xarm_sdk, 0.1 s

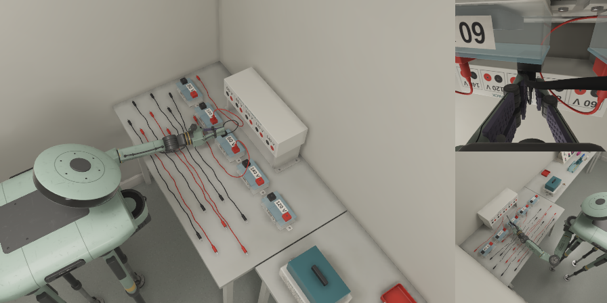R 774 271 96, 97 -23 5, 23 97 -1, 10. Base. Camera 181 -794 1669, 29 49 -82, 86 -51 0
arm.set_servo_cartesian([773.8, 271.3, 95.9, -13.3, 87.1, -26.9])
arm.set_gripper_position(74)
base.move(0.0, 0.0, 0.0)

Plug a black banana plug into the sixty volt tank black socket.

arm.set_servo_cartesian([774.8, 271.4, 88.9, -51.7, 88.8, -65.2])
arm.set_gripper_position(0)
base.move(-0.1, 0.0, 0.0)
